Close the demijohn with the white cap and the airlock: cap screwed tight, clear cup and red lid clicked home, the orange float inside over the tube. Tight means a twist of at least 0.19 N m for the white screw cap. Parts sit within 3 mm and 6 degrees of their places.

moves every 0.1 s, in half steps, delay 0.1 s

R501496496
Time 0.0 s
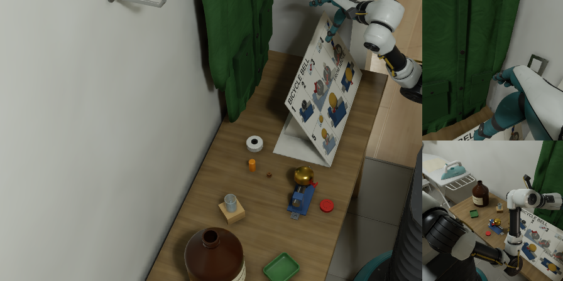C552 R550824603442580514472464589096t515488623i521606624m504606625r487607622l472604602e621866574

Rm500498500
Ri498500500m500481499r500489501l500498501
Ri496500500m500456485r500458494l502476507
Ri495500500m502445462r502437467l506446496
Rm502459456r503449447l507439468
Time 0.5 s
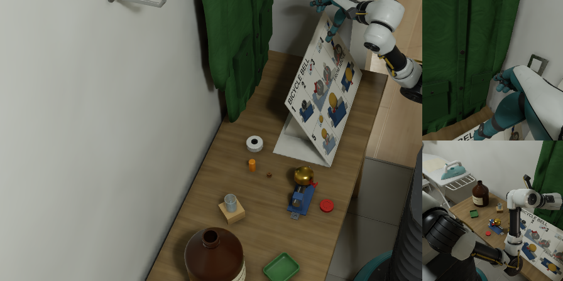C552 R550824603442580514472464589086t515488623i518605624m504573618r487577620l473589608e621866574

Ri498500500m502482469r502476456l505461455
Rl501489465
Rm500499494r500500496l500501484
Rm500500495r500500498l500501494
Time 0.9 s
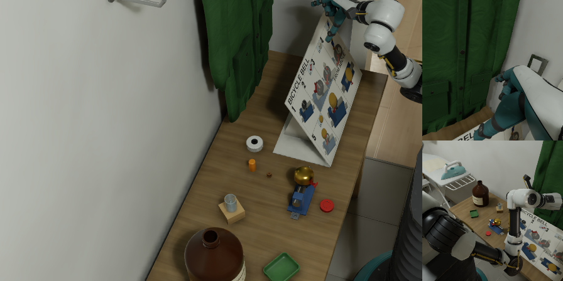C552 R550824603442580514472464589072t515488623i516605624m506544579r490539570l478539564e621866574

Rr500501496l501500497 B501502505
B502508518
Rr500500498 B503516534
Rr500500499 B504523549
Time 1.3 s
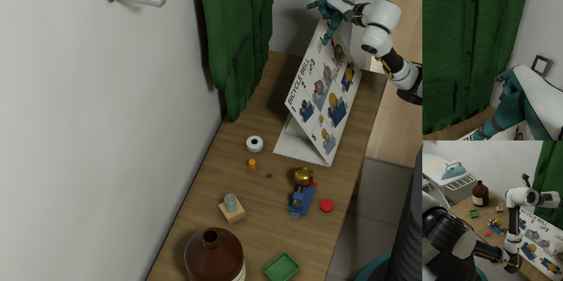C552 R545824598441580512469464588072t515488623i515605624m506544574r490540567l479539560e618866572

B505528560
B506530565
B506530565
B505527559
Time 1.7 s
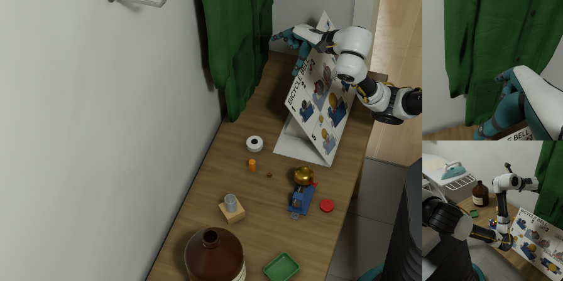C552 R519824566440580501453464581072t515488623i515605624m506544574r490540566l479539560e597866556

B504522549
B503515534
B502507517
B502504511
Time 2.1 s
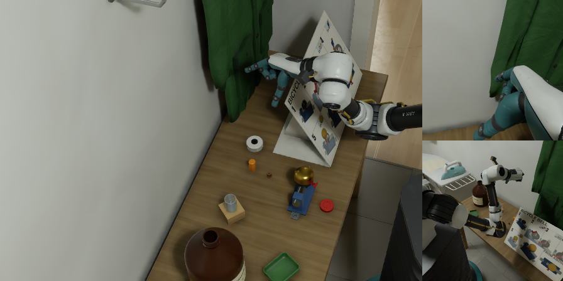C552 R505824542440580494443464574072t515488623i515605624m506544574r490540566l479539560e583866542

B505508520
B509514536
B513520550
B516525561
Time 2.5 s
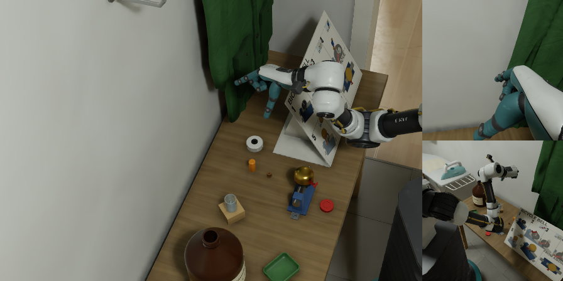C552 R497824529441580488438464569072t515488623i515605624m506544574r490540566l479539560e574866533

B517527566
B516526564
B514523556
B511518545
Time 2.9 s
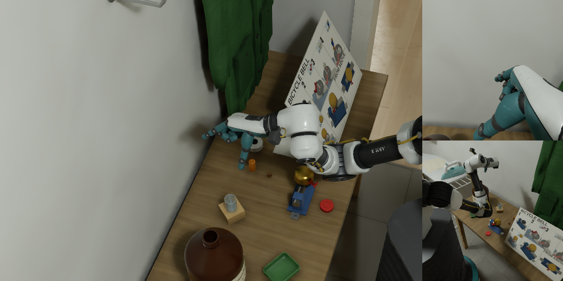C552 R478824487445580478425464556072t515488623i515605624m506544574r490540566l479539560e555866508

B507512530
B503505514
hold
hold
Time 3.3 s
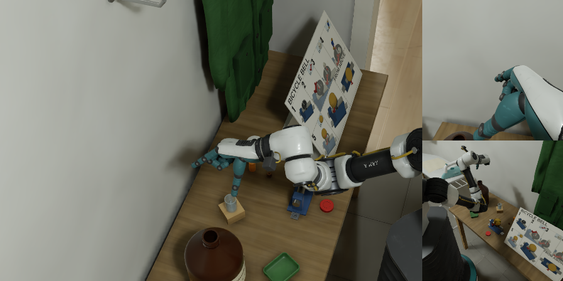C552 R474824471446580474421464550072t515488623i515605624m506544574r490540566l479539560e547866497

hold
hold
hold
R501514510490514492500t500511501i500489501
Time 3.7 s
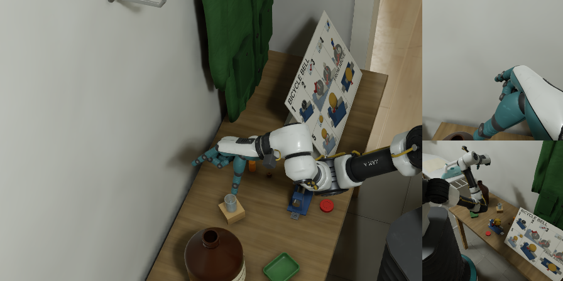C552 R474824472446580473421464550072t515488623i515605624m506544574r490540566l479539560e547866496

R499536534479528485500
R499566558469546477500t500514501i500487501
R500584575467560476500t500505501i500495501l500500499
R503596588470568479500t500512501i500487501m500500498r500501498l500500498
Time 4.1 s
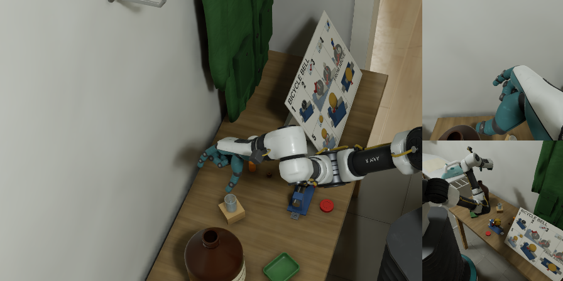C552 R474833480449582473432482571052t515501624i516592625m506544574r490540566l479539560e550866502

R506598592478568487500t500504500i500496500m501500500r500501500l500500499
R514596596485566492500t500511500i500490500m500500498r500501498l500500499
R518592597492562494500t500497499i500505499m500500501r500500501l500500501
R521590600497560497500
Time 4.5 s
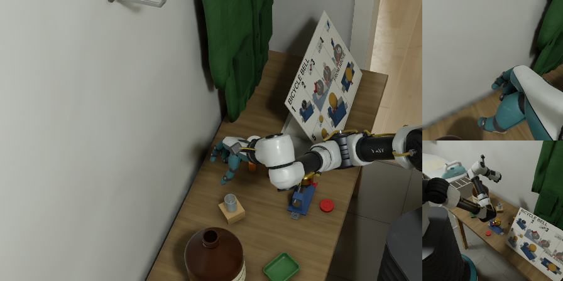C552 R475853499446583484470499595038t515510625i516583626m506544573r490541565l478539559e559864516

R523590601499558498500
R525588601500558500500
R528586602499558498500
R530584602499558498500
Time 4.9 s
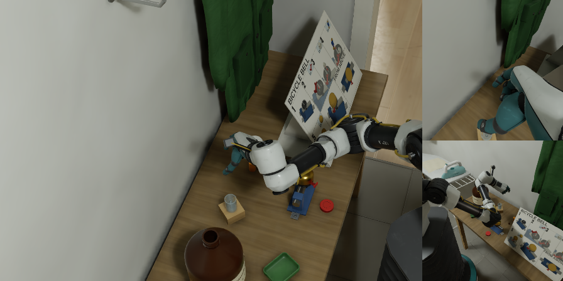C552 R479872521445583505509500600047t515505624i515589625m506544574r490540566l478539560e569861527

R534584603501558498500
R537586600499560498500
R539586599499560498500
R543586596497560497500
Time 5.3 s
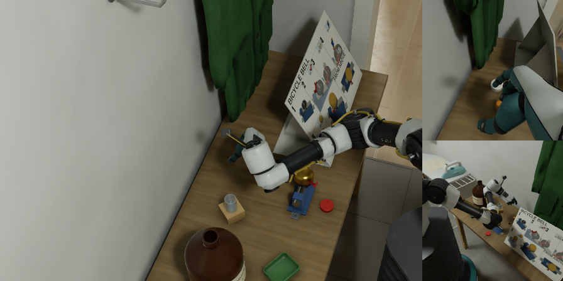C552 R486890542452584525547500588047t515504624i515589625m506544574r490540566l478539560e572860531

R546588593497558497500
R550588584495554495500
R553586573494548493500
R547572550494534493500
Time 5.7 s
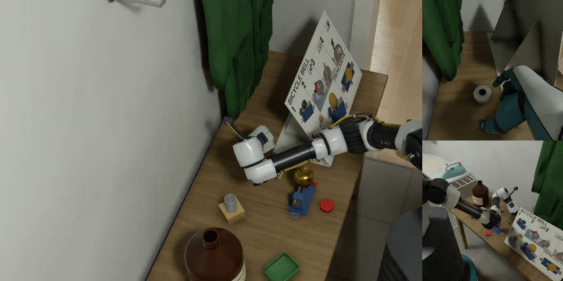C552 R495908561467586539577501564047t515504624i515589625m506544574r490540566l478539560e571862528

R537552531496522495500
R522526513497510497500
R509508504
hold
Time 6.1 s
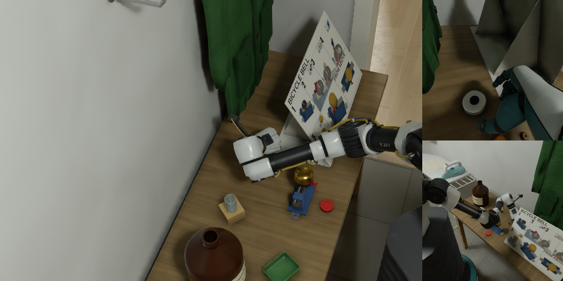C552 R502918567476588540585500552047t515504624i515589625m506544574r490540566l478539560e570863526

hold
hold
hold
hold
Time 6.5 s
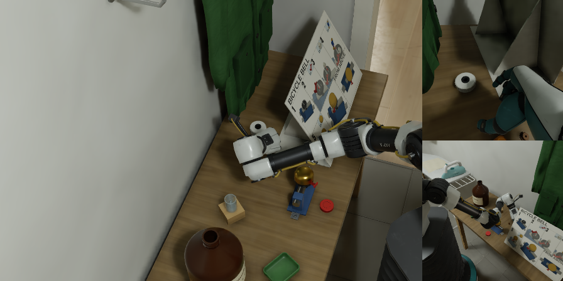C552 R502918567476589540585500552047t515504624i515589625m506544574r490540566l478539560e570864526

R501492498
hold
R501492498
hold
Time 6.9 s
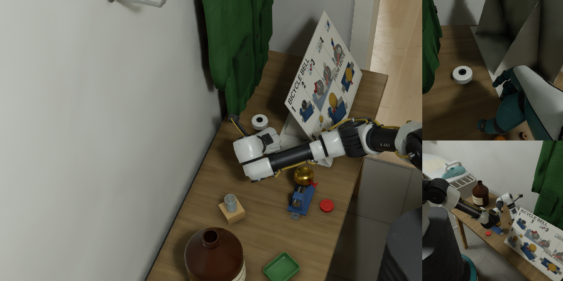C552 R502917567476589540585500553047t515504624i515589625m506544574r490540566l478539560e570863526

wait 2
R502498514502494499500t500491500i500508500
R500500529505488496500t500487500i500513500
R500502548507480494500i500510500
R498504554508476492500i500505500
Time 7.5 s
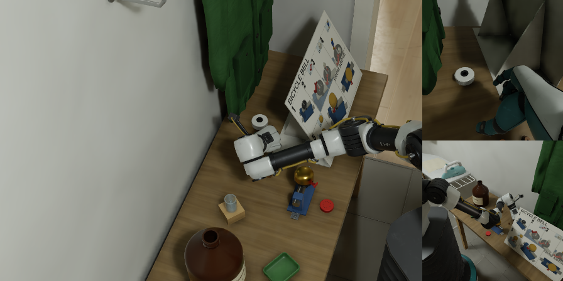C552 R502918569475588540583498556059t515497625i515598625m506544574r490540566l478539560e571863527

R500506560508472492500
R502508562509472494500
R502510562509472494500
R503510557508474492500
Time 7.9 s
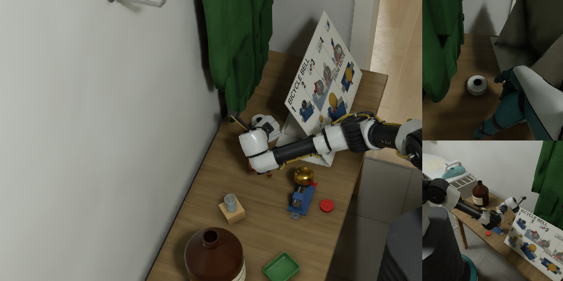C552 R501920581473588540572491569066t515491624i515602625m506544574r490540566l478539560e573861530

R503508549509476494500
R505506540507482496500
R504504522503490497500
R502498506502496499500
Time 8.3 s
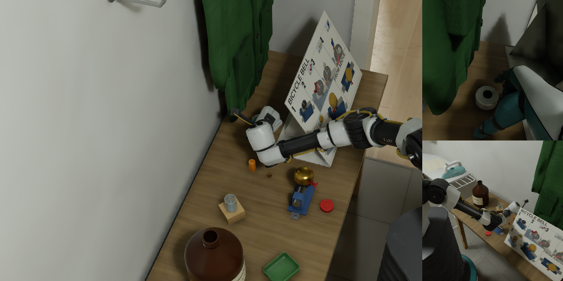C552 R501922592471587540559484579066t515491624i515602625m506544574r490540566l478539560e575860531

R501496498
hold
hold
R501504504493500504500
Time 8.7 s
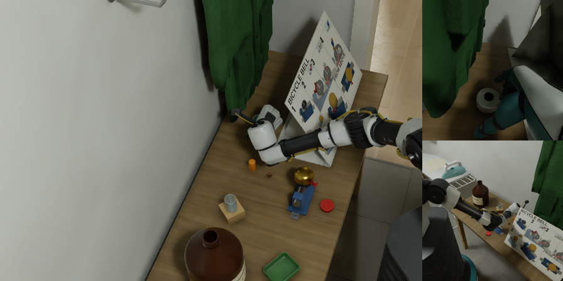C552 R501923593470587540558483580066t515491624i515602625m506544574r490540566l478539560e575860531

R500512508484500511500
R500516508481500513500
R499516504481500513500t500505500i500493501
R500510500488500509500i500492501
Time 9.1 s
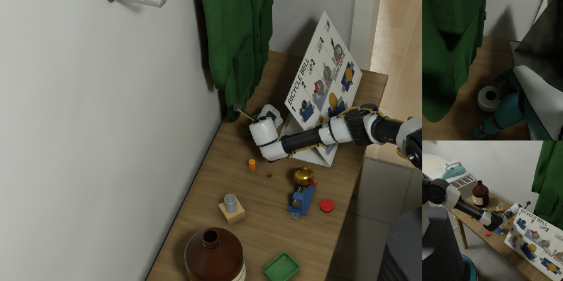C552 R501925594466588533558493581066t515491624i515602625m506544574r490540566l478539560e576858533

R502504499t500505500
R501500498t500504500i500496500
Rt500505500i500496500
Rt500505500i500496500
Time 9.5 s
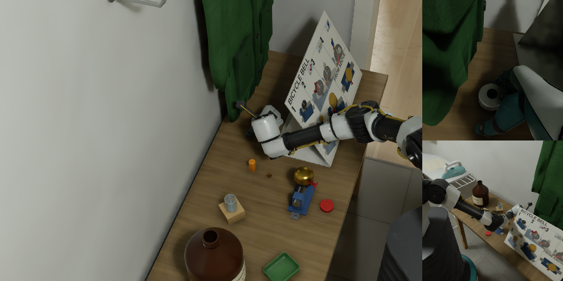C552 R501928594462588528558499581056t515498624i515594626m506544574r490540566l478539560e576858534

Rt500505500i500496500
Rt500505500i500496500
Rt500505500i500496500
Rt500505500i500496500
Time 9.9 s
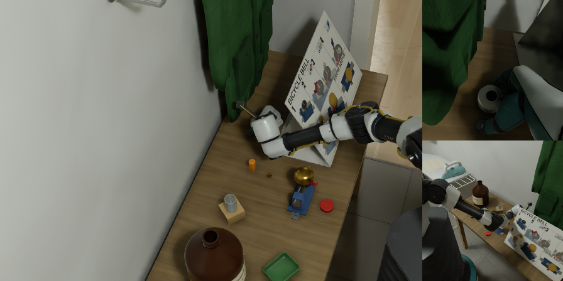C552 R501928594462588528558499581047t515504624i516589626m506544574r490540566l478539560e576858534

Rt500504500i500496500
Rt500504500i500496500
Rt500504500i500496500
Rt500504500i500496500
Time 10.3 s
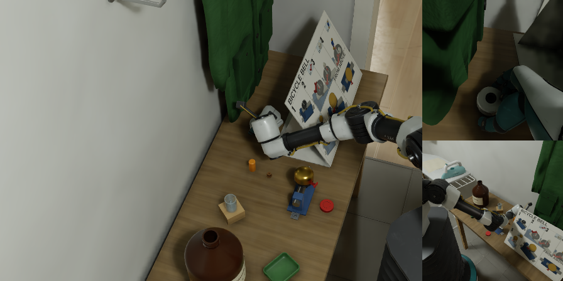C552 R501928594462588528558499581040t515509624i516584626m506544574r490540566l478539560e576858534

Rt500504500i500496500
Rt500503500i500495500
Rt500503500i499495500
R500490494t500501500i500498500
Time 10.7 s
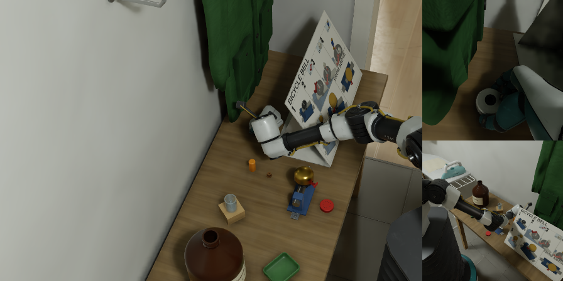C552 R501928594462588528558499581033t515513624i516579626m506544574r490540566l478539560e576858534

R494476479t501510499i501491499m500500498r500500498l501500499
R488464464t501518497i502483497m500500497r500500497l501500497
R483456451t501522496i502479495m500500497
R478454442m500500497r500500497l501500497
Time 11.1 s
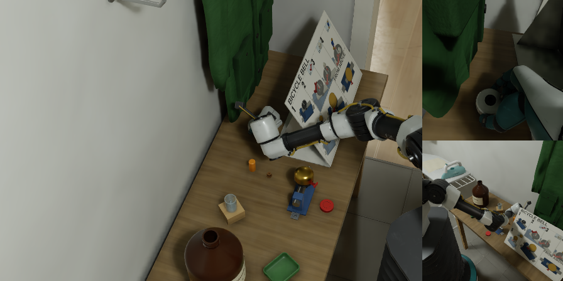C552 R499925591462588528558499581031t515514624i516578626m506544572r490540564l479539558e577856536

R475456438t501523496i502477495m500500497r500500497l501501497
R472456435499496498500m500500497
R470454429499484498500m500500497r500500497l500500498
R463450419499470498500m500500497l500500498
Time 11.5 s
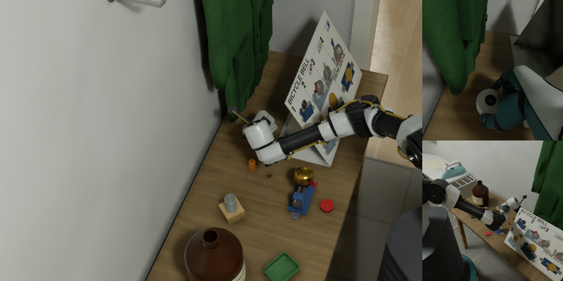C552 R495916579462588528558499582030t515515624i515577625m506544569r490540561l479540555e576854537

R454448407499456498500
R443446395498444499500m500500497r500501498l500501498
R435444389498436499500
R434446387498432501500
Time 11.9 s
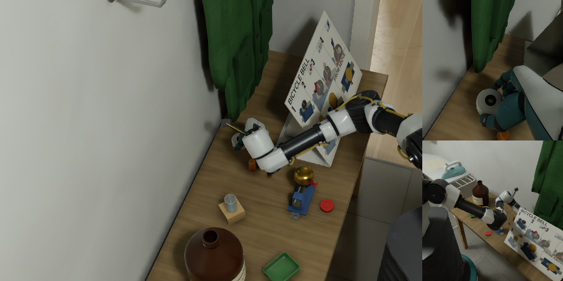C552 R485907561457589516533499594031t515515624i515577625m506544565r490540559l479540553e577851539

R432448388498430501500t502523496m500501498r500501498l500501499
R432446388500428500500
R432446388501426502500
R434444385499424502500r499502499l500501500
